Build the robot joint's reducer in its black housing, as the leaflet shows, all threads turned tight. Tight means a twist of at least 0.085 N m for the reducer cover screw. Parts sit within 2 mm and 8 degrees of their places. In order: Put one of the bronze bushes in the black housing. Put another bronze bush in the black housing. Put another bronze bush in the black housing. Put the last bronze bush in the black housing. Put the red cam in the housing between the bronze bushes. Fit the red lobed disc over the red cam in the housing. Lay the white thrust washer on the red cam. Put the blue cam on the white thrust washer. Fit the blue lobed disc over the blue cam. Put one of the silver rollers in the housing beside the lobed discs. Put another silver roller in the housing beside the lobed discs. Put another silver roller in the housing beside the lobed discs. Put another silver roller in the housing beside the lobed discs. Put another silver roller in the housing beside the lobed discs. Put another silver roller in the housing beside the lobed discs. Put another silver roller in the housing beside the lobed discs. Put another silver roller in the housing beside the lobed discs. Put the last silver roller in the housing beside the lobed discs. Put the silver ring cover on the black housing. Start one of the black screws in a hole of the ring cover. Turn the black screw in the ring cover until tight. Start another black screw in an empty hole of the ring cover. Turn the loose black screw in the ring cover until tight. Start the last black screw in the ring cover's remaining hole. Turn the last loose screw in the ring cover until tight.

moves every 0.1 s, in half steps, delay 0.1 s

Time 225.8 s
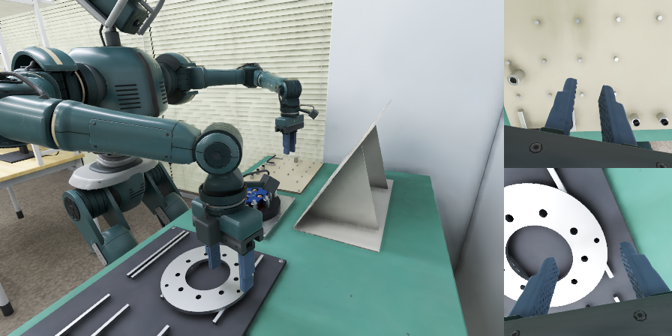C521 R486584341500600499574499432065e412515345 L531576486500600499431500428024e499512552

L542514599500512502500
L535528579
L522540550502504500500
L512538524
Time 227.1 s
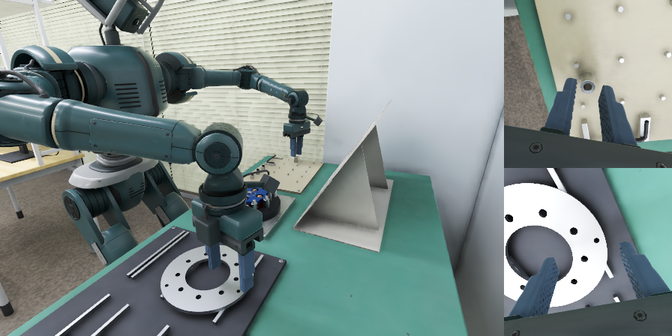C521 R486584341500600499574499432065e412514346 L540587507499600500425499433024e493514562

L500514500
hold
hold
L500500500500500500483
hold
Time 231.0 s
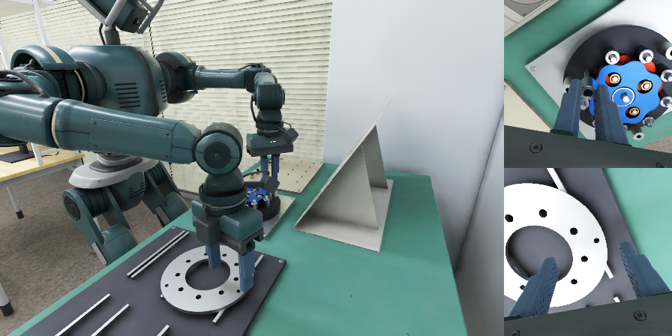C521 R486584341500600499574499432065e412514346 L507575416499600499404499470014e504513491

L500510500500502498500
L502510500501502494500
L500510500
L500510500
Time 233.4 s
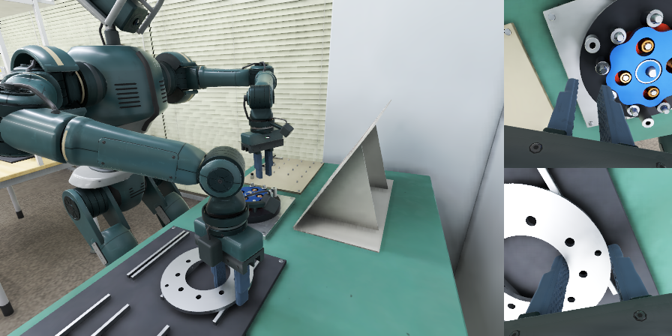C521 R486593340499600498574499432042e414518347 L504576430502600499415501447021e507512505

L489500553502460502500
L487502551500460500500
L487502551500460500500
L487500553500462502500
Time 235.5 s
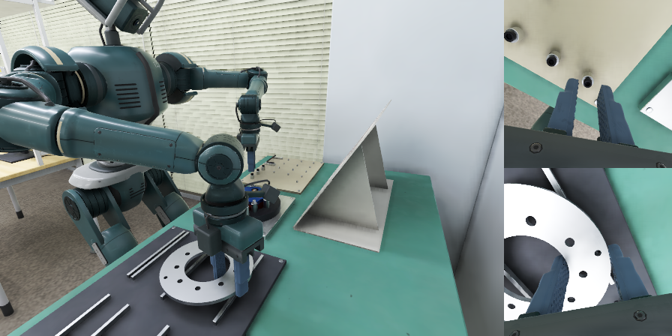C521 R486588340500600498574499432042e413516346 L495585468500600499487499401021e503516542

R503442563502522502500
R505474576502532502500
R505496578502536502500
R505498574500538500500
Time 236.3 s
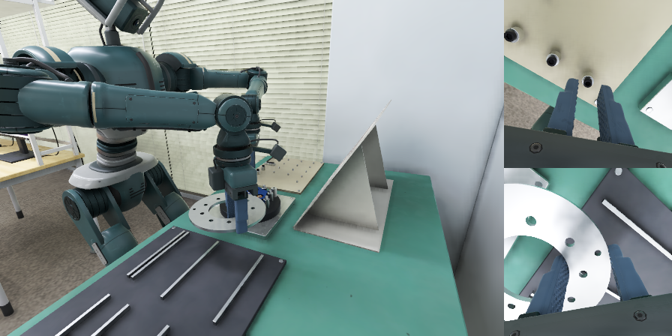C521 R489577369500600499535499406042e417511348 L495585468500600499487499401021e503516542

R504498572500538502500
R504498570500538502500
R504500572502538500500
R506498570502538500500
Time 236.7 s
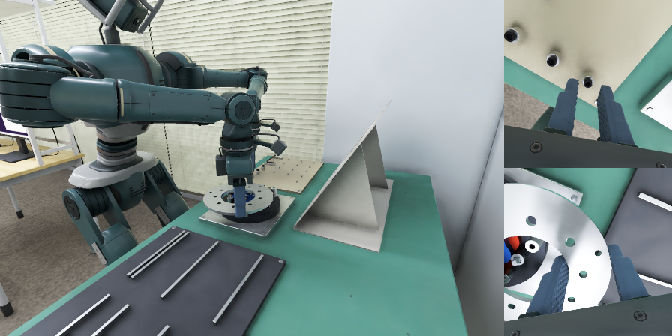C521 R490577384499600498508498400042e422510351 L496585468500600499487499401021e503515542

R504498568502538500500
R506498562502534500500
R503506551502524500500
R503512539502514500500
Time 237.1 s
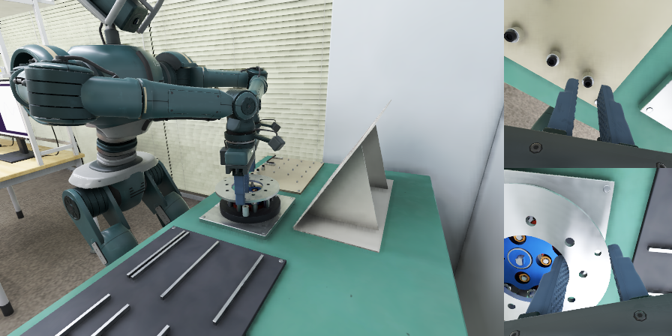C521 R491577397499600500482499402042e428510356 L495585468500600499487499401021e503515542

R501514520
R501512506500502498500
hold
hold
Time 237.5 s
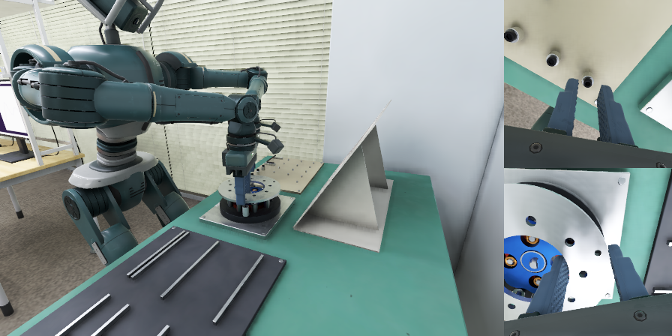C521 R491580401500600499478499402042e430512358 L495585468500600499487499401021e503515542

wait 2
R500500500
R500502500502500500500
R500506500
R500508500
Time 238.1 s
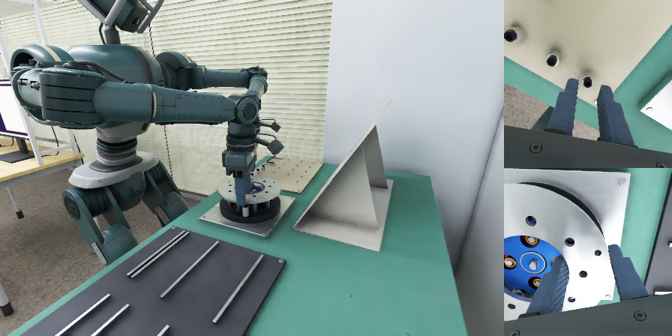C521 R491580401500600499478499402042e430512358 L495585468500600499487499401021e503515542

R500508500
R500508500
R500508500
R500506500
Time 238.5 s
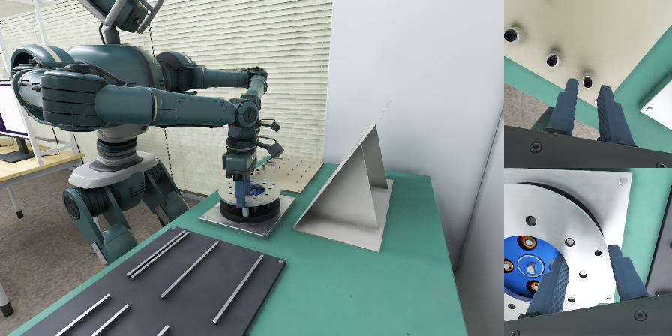C521 R491582401499600500478500402042e431513359 L495585468500600499487499401021e503515542

hold
hold
R500502500500500500510 L500510500500500500497
R500500500500500500506 L500520500
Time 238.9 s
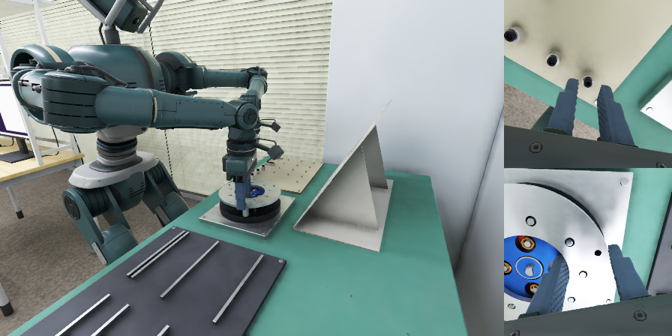C521 R491583401499600500478500402042e431514359 L495585468500600499487499401021e503515542

R500490500 L500522500
R498474500 L500518500
R495444495 L500512500
R488424486500500500504 L500506500500500500481
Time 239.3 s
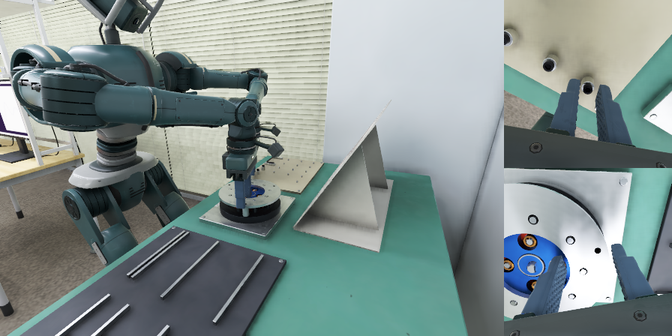C521 R491581401500600500478500402048e430512358 L496589468500600499487499401018e503517541

R467436458500504498500
R443466431502510500506
R430486413502514500500e411484440
R428494410500516500505e406492445
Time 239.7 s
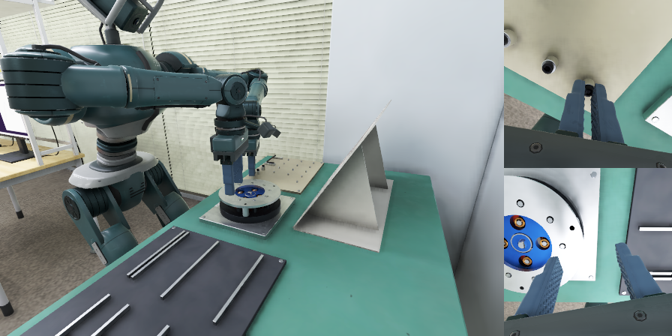C521 R484569393500600500475500403057e422507351 L496590468500600499487499401008e503517541

R426500410500516502500e405496453
R428502410500516502505e405500461
R427502408500516500500
R430500413500516500500
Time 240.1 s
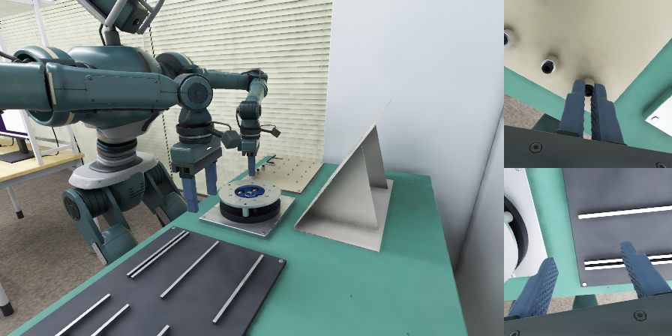C521 R469568374500600500464500407067e402505341 L496590468500600499487499401008e503518541

R437500420500514502500
R447502432500510502500
R462506451
R475506469500502500503
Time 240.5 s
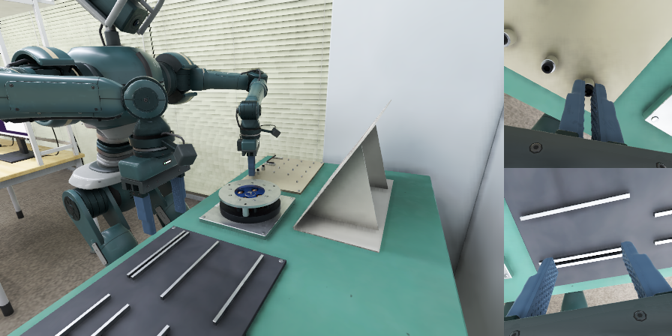C521 R457568359500600500455500410067e383507337 L495590468500600499487499401008e503518541

R488504486
hold
hold
hold
hold
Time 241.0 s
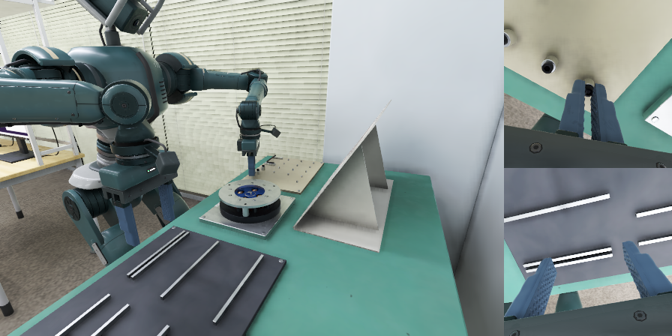C521 R453569353500600500454500411070e379508337 L496590468500600499487499401008e503518541

L500488500
L500472500
L501444496
L504428489500498500500
L509436469502486500500
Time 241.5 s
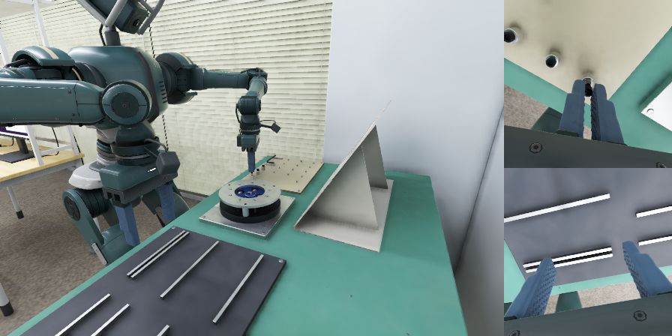C521 R453569353500600500454500411070e379508337 L496584468500600499487499401008e503516542

L514460452502474500500e516478452
L517482450500466500500
L515494458500462500500
L512500464500462500500
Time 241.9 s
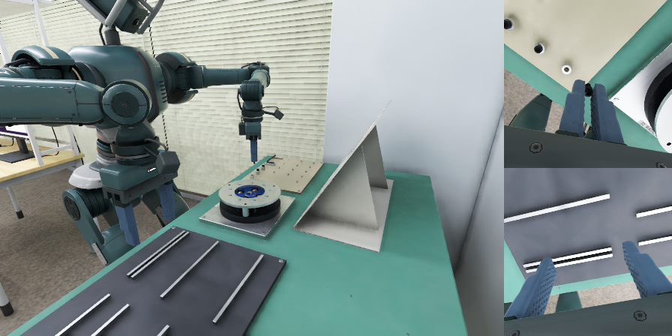C521 R453569353500600500454500411070e379507337 L498575461500600500500500400008e506511534

L510500463500462500500
L510500463498462500500
L512500466498462498500
L512500466500462498500
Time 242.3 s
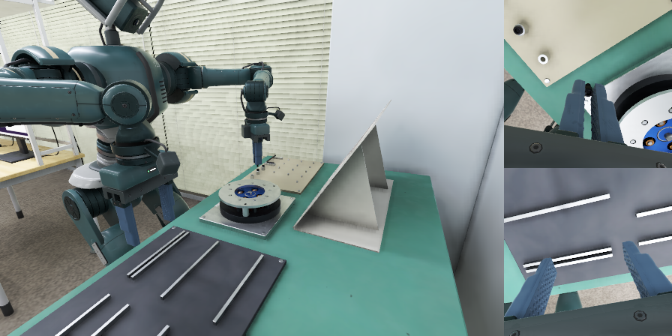C521 R453569353500600500454500411070e379507337 L500575453499600500527500404008e507512527

L512500464500462500500
L512500464500462500500
L512502464500462500500
L512502464500462500500
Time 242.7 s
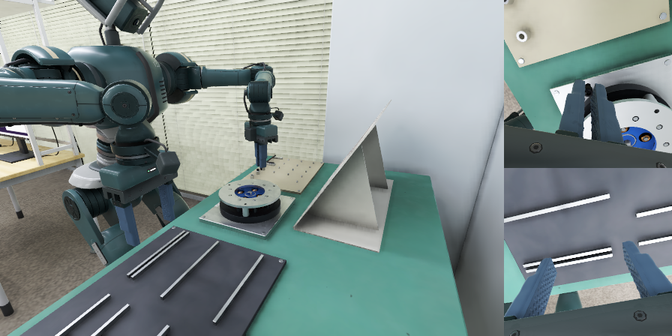C521 R453569353500600500454500411070e379507337 L503575445500600500555500417008e508512520

L510500465500462500500
L510498465498462500500
L512500464498462500500e498496463
L512500464500462500500
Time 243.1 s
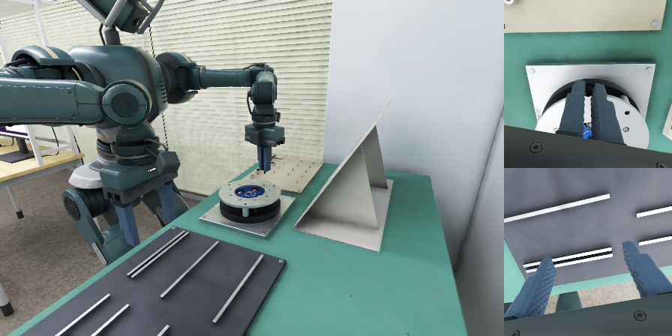C521 R453569353500600500454500411070e379507337 L505575438499600500576500435008e508513512

L512500464500462500500
L510500465500464498500
L512498466500464498500
L512500466500466500500
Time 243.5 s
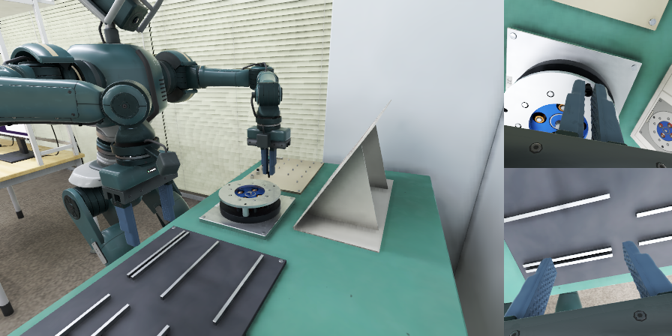C521 R453569353500600500454500411070e379507337 L508575431499600500590501456008e507513505

L512502468498472500500
L507508473498482500500
L505512483500492500500
hold
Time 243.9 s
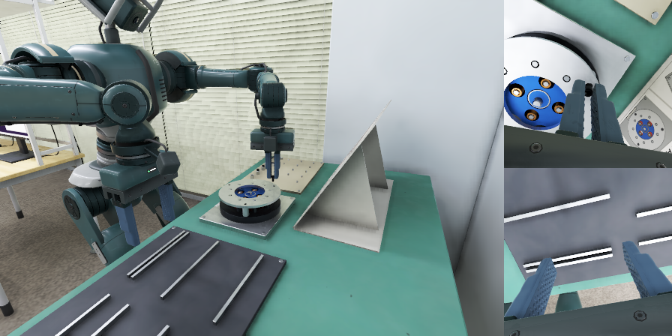C521 R453569353500600500454500411070e379507337 L510575424500600500597500476008e506513498

hold
L500500500
hold
hold
L500504500
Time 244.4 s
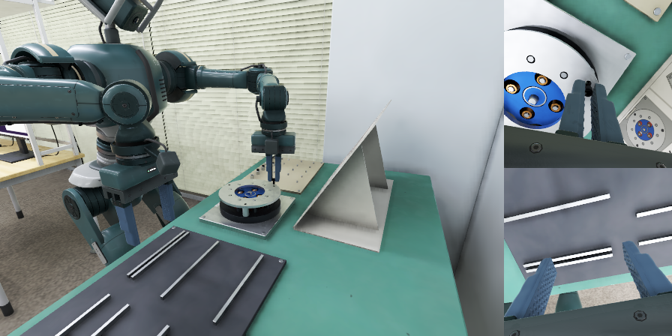C521 R453569353500600500454500411070e379507337 L510576422499600500598501478008e506514497

L500506498
L500510498500498500500
L500510500
L500512500
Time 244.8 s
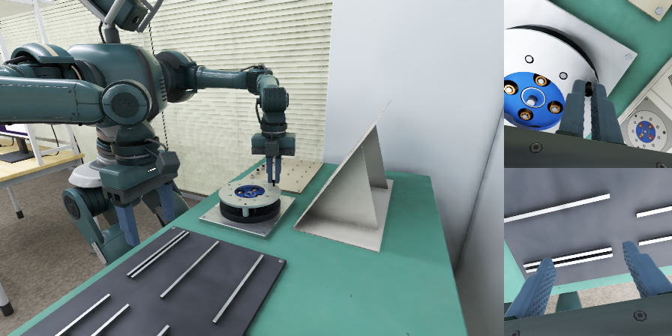C521 R453569353500600500454500411070e379507337 L510578422499600500598501479008e506515496

L502512500
hold
L500500500
hold
hold
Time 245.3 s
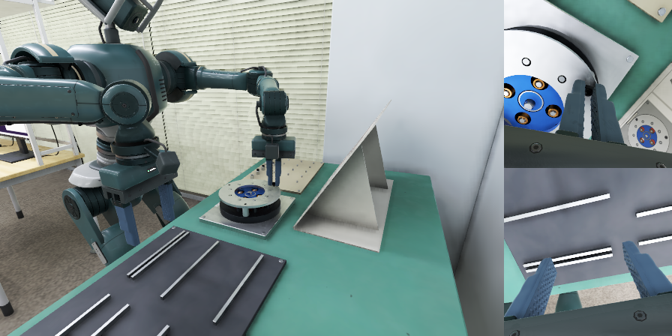C521 R453569353500600500454500411070e379507337 L511579422499600500598501479008e506516496

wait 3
L500500500500546500500
L500500500500594500500
L500500500500614500500
L500500500500616500500
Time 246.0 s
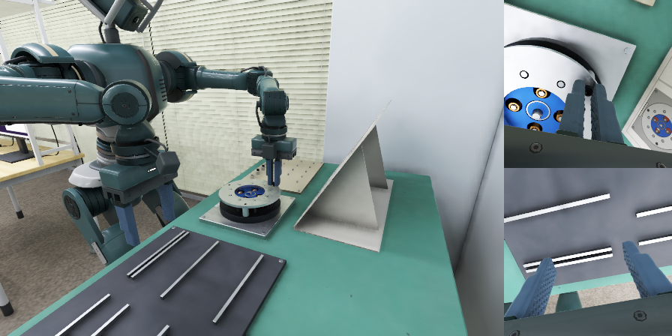C521 R453569353500600500454500411070e379507337 L511579422499600500591501459008e506516496

L502500500500616500500
L502500500500616500500
L502500500500616500500
L502500500500614500500
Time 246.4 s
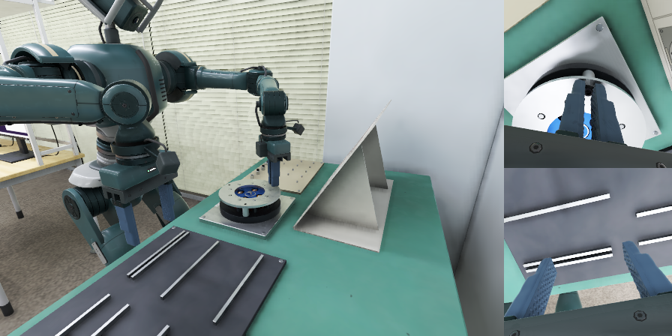C521 R453569353500600500454500411070e379507337 L510580422500600500521500402008e506515496

L502500500500614502500
L502500498500614502500
L502500498498616500500
L500500498498616500500
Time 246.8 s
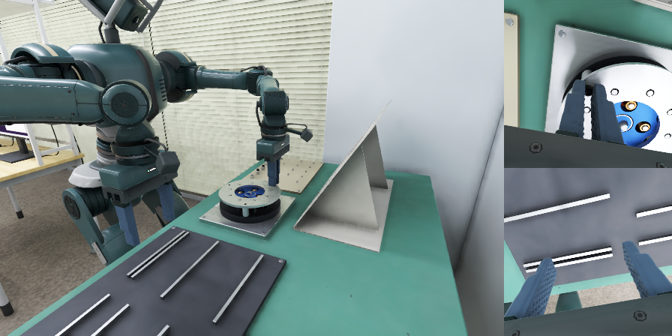C521 R453569353500600500454500411070e379507337 L510580422499600500442500418008e506515496

L500500498498616500500
L500500498500616500500
L500500498500616500500
L500500498498616500500
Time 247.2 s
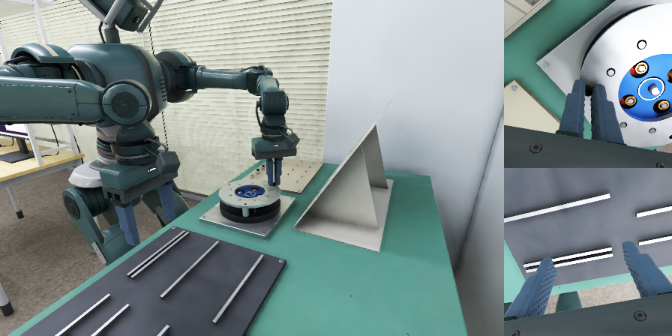C521 R453569353500600500454500411070e379507337 L511580422499600500401499488008e506515497

L500500498498616502500
L500500498500616502500
L500500498500616500500
L500500498500616500500
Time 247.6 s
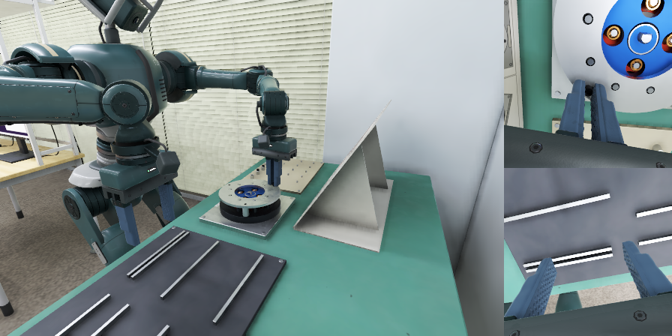C521 R453569353500600500454500411070e379507337 L511580422499600500424499565008e506515497

L500500498500616500500
L500500498500616500500
L500500500500616500500
L500500500500616500500
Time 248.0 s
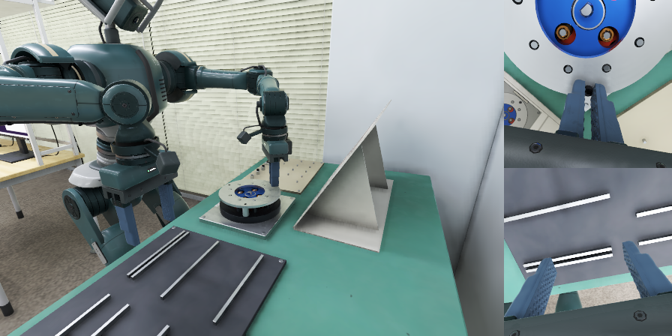C521 R453569353500600500454500411070e379507337 L511580422499600500497500600008e506515496

L500500500500616502500
L500500500500616502500
L500500500500616500500
L500500500500602500510
